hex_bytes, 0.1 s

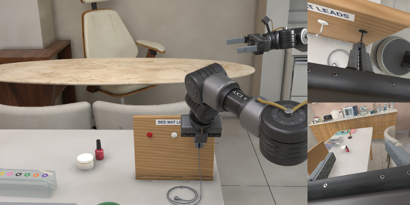R 308 338 1484, -99 7 -16, -16 -5 99, 110. L 123 526 1031, 3 83 55, 100 0 -5, 4. Camera 679, -1 36 93, 100 2 0

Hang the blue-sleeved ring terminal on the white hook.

8008008008008008000008058027E47FB7EA7FCFFF
